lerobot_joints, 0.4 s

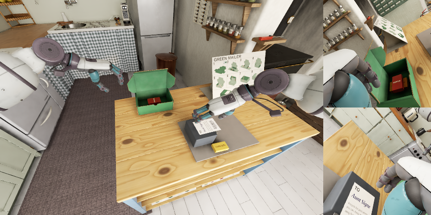R joints 97 90 -77 130 108 -46 -63, 522 -316 140, 29 2 -96, 7 100 4, 102, tips 21 -4 153, 30 119 155, 6 119 155. L joints 101 49 -66 97 105 -56 -32, 770 108 223, 8 -24 -97, -31 92 -25, 56, tips 22 -20 153, 30 -97 155, 6 -96 154. Torso joints 418. Base. Head -13 45. Camera 222 -18 572, 69 -16 -71, -22 -97 0
{"right_j1.pos": 96.8, "right_j2.pos": 90.0, "right_j3.pos": -77.3, "right_j4.pos": 129.5, "right_j5.pos": 108.3, "right_j6.pos": -46.2, "right_j7.pos": -62.8, "right_grip.pos": 86, "right_thumb_x.pos": 21.2, "right_thumb_y.pos": -3.6, "right_thumb_z.pos": 153.5, "right_index_x.pos": 30.0, "right_index_y.pos": 119.0, "right_index_z.pos": 154.7, "right_middle_x.pos": 6.1, "right_middle_y.pos": 118.9, "right_middle_z.pos": 154.8, "left_j1.pos": 100.8, "left_j2.pos": 49.2, "left_j3.pos": -66.0, "left_j4.pos": 97.2, "left_j5.pos": 105.0, "left_j6.pos": -55.7, "left_j7.pos": -32.3, "left_grip.pos": 47, "left_thumb_x.pos": 21.6, "left_thumb_y.pos": -19.9, "left_thumb_z.pos": 153.0, "left_index_x.pos": 30.0, "left_index_y.pos": -96.6, "left_index_z.pos": 154.5, "left_middle_x.pos": 6.1, "left_middle_y.pos": -96.3, "left_middle_z.pos": 154.3, "t1.pos": 417.9, "forward.pos": 0.0, "left.pos": 0.0, "turn_left.pos": 0.0, "pan.pos": -12.9, "tilt.pos": 45.3}

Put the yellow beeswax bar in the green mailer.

{"right_j1.pos": 96.1, "right_j2.pos": 103.1, "right_j3.pos": -83.1, "right_j4.pos": 136.0, "right_j5.pos": 115.3, "right_j6.pos": -44.3, "right_j7.pos": -76.6, "right_grip.pos": 86, "right_thumb_x.pos": 21.3, "right_thumb_y.pos": -3.7, "right_thumb_z.pos": 153.5, "right_index_x.pos": 30.0, "right_index_y.pos": 119.8, "right_index_z.pos": 154.7, "right_middle_x.pos": 6.1, "right_middle_y.pos": 118.9, "right_middle_z.pos": 154.8, "left_j1.pos": 100.6, "left_j2.pos": 49.2, "left_j3.pos": -66.1, "left_j4.pos": 97.1, "left_j5.pos": 104.9, "left_j6.pos": -55.6, "left_j7.pos": -32.4, "left_grip.pos": 47, "left_thumb_x.pos": 21.7, "left_thumb_y.pos": -19.2, "left_thumb_z.pos": 153.1, "left_index_x.pos": 29.2, "left_index_y.pos": -97.1, "left_index_z.pos": 154.5, "left_middle_x.pos": 6.0, "left_middle_y.pos": -96.9, "left_middle_z.pos": 154.3, "t1.pos": 419.8, "forward.pos": -0.1, "left.pos": 0.1, "turn_left.pos": 0.0, "pan.pos": -12.9, "tilt.pos": 45.3}
